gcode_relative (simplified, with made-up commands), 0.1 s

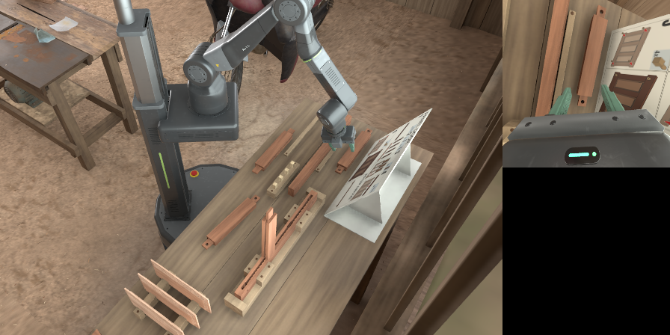R 553 -204 873, 34 16 -93, 90 -34 27, 58. Base. Camera 193 -1266 2072, 1 63 -77, 100 -4 -1

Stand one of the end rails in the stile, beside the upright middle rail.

G91 G1 X16.9 Y16.7 Z-1.4 A2.3 B1.4 C-2.6 S57.6
